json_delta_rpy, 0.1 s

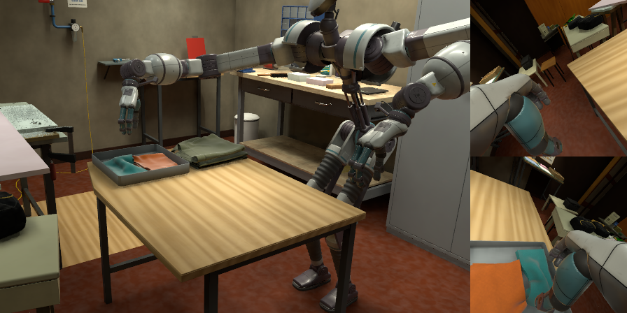R 865 -360 897, 1 0 -100, 63 78 1, 75, tips 21 10 153, 30 106 154, 6 106 154. L 542 606 935, 9 1 -100, -99 -10 -10, 80, tips 21 -8 153, 30 -108 155, 5 -108 155. Base. Camera 1519 1389 1372, -53 -79 -31, -83 55 3

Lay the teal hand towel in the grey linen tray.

{"right": {"position": {"x": 5.6, "y": -3.3, "z": -2.0}, "rotation": {"roll": 0.0, "pitch": 0.0, "yaw": 0.8}}}
